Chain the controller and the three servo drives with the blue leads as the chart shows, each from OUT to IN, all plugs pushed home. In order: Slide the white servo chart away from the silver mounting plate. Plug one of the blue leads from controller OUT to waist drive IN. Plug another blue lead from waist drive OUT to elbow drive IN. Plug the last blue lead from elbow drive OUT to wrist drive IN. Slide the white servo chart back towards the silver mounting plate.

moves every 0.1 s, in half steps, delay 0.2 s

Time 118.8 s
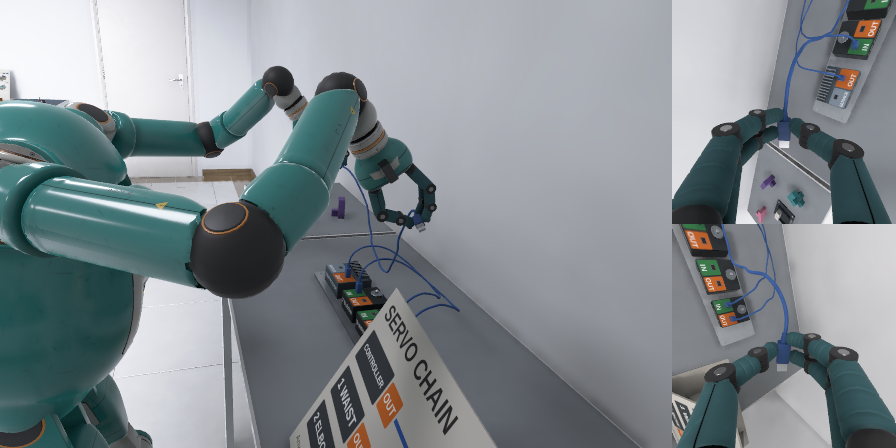C519 R535560433558577525579439504008t500486645i512510646m488511646e476545355 L504560536565576510434562457007t500514645i512491646m488488647e418558567

R491518503539522487500 L500520458466474459500
R489518503539522487500 L500522458468474459500
R489516501541522489500 L500522458468474461500
R489516503541522489500 L502524457468474461500
R491518503539522489500 L507532454469474464500
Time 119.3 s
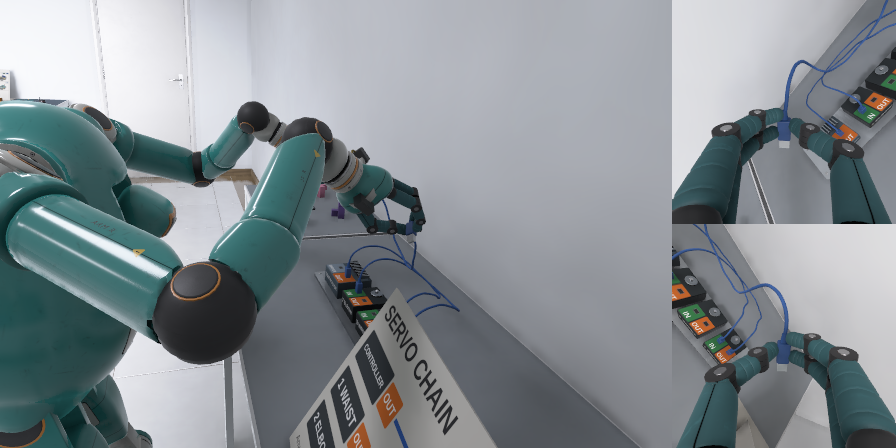C519 R533564434573558536568435466008t500486645i512510646m488511646e471557347 L505565525586550510472562426007t500514645i512491646m488488647e413579563

R491518503539520487500 L511544449473476465500e489582432
R490524505539520487500 L518560445476478468500e483580424
R488534505537522488500e473580515 L522576440477482472500e479578417
R489548507534520489500e465586521 L526586435479484473500e477572410
R489564509533518489500e453596526 L529592436482484476500e478562406
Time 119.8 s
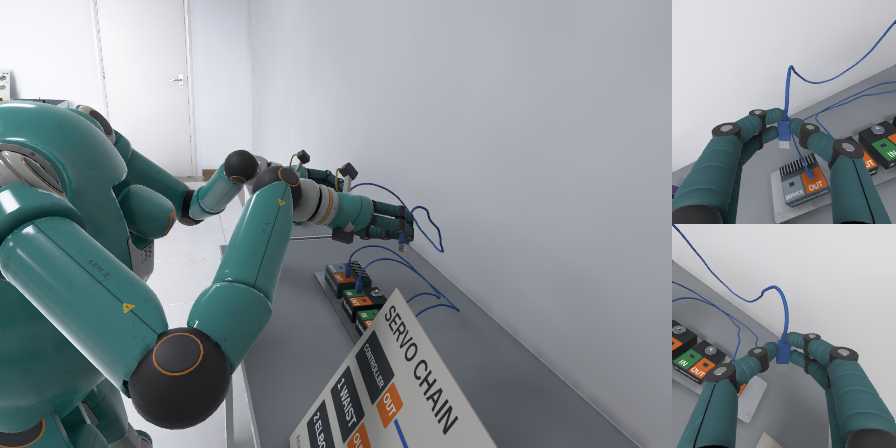C519 R530568435585536538552448432008t500486645i512510646m488511646e464575346 L508576513595525521508542410007t500513645i512492646m488488647e410601546

R487578509532518491500t500514494i500490496m500489496e441602531 L532592434482484476500e482550405
R486590511530518490500e430600533 L529592438484486477500e489536409
R486596511528516490500e422596538 L528586448485488481500e495522426
R488592511528516490500t500513494e419586541 L526576462488492484500e503510440
R489586509526514491500e425570542 L523562478493494489500e507502462
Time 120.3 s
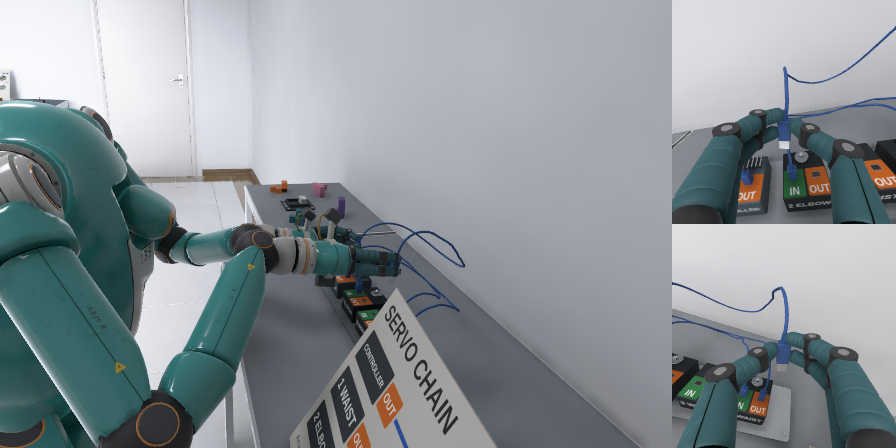C519 R527586438594517530534468412008t500486645i512510646m488512647e451600353 L516600496594509532529521407006t500513645i512492646m488488647e405616522

R491572510521512492500e436552540 L519548491
R492554506514508496500 L513532498
R494534505509506497500 L508520500
R498516501 L504510501
hold
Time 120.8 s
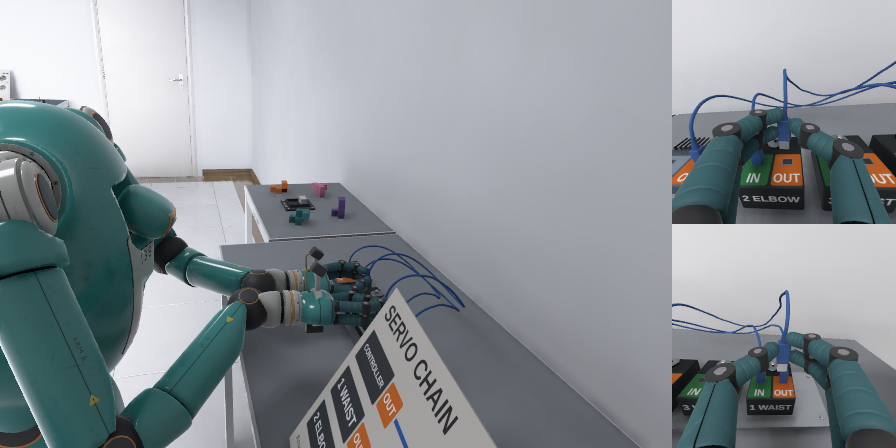C519 R524607440598505521522485404007t500486645i512510646m488512647e433617363 L522615490593504536536513408006t500513645i512492646m488488647e406617512

hold
hold
R500500500 L499500502
hold
hold
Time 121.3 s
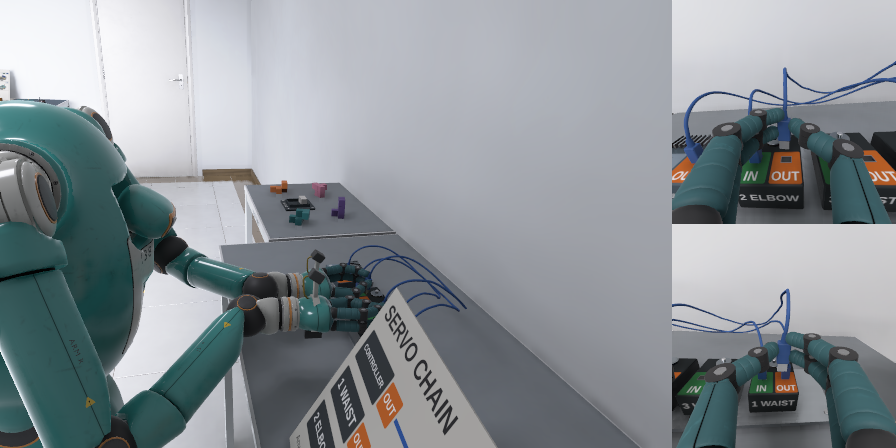C519 R524609440598504520520487403007t500486645i512510646m488512647e431618364 L522617490593504536535513407006t500513645i512492646m488488647e406617512

hold
hold
hold
R500504500 L500504500
hold
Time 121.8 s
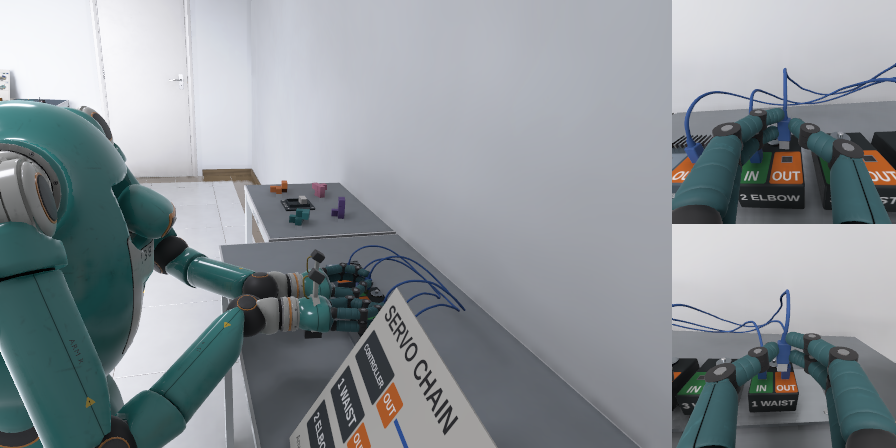C519 R524609440598504520520487403007t500486645i512510646m488512647e431618364 L522617491593504536535513407006t500513645i512492646m488488647e406617512

L500504500
hold
hold
hold
hold
hold
